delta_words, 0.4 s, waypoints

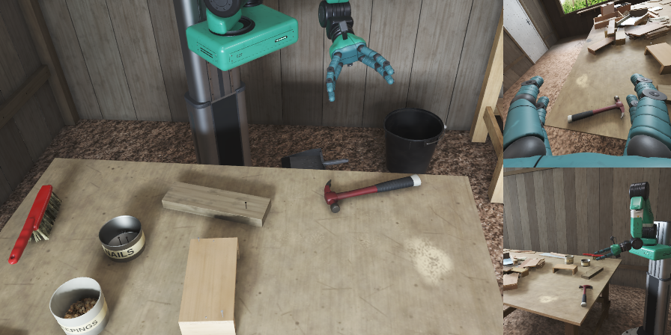R 221 614 1045, 14 34 -93, -97 23 -6, 126, tips 18 -74 147, 18 74 147, -18 74 147, -18 -74 147. Camera 896, -5 64 77, 100 7 0

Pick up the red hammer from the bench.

R left 4 down 2 near 5 cw 3 tipright 2 close 18t500512500i500488500m500488500r500512500
